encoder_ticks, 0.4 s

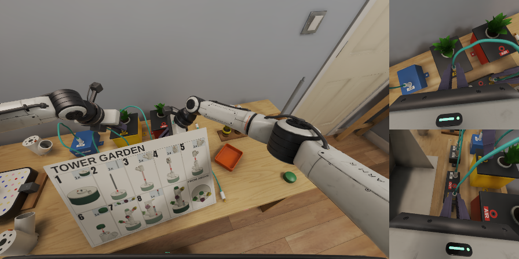R joints 69 -1 -86 48 111 -57 -68, 501 164 69, -16 66 -74, 98 22 -1, 12. L joints 88 63 -103 107 60 -57 55, 555 314 132, 50 0 -87, -1 -100 0, 12. Torso joints 393. Base. Head 0 49. Camera 147 -1 579, 66 0 -75, 0 -100 0
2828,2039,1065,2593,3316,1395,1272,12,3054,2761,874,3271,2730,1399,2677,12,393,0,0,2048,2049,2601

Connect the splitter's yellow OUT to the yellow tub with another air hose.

2823,2021,1061,2561,3310,1386,1258,0,3044,2754,871,3249,2749,1408,2660,0,392,0,0,2048,2049,2601
